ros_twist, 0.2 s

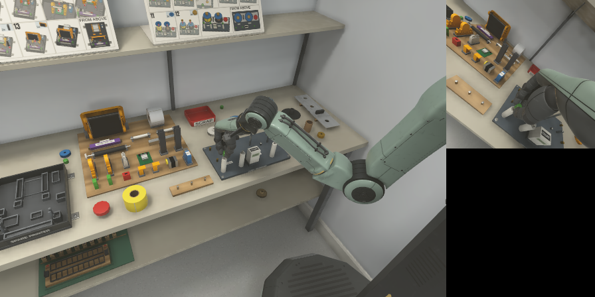R 406 402 111, 0 0 -100, 95 31 0, 6, tips 19 42 149, 30 66 150, 8 68 150, -13 51 67. Base. Camera -263 606 747, 72 -21 -67, -23 -97 6

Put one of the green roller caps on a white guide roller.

twist: {linear: {x: 0.003, y: 0.007, z: -0.018}, angular: {x: 0.00, y: 0.00, z: 0.00}}
gripper: {position: 0.000}
thumb: {thumb_x: 0.000, thumb_y: 0.000, thumb_z: 0.000}
index: {index_x: 0.000, index_y: 0.000, index_z: 0.000}
middle: {middle_x: 0.000, middle_y: 0.000, middle_z: 0.000}
ring: {ring_x: 0.000, ring_y: 0.000, ring_z: 0.000}
cmd_vel: {linear: {x: 0.000, y: 0.000}, angular: {z: 0.00}}
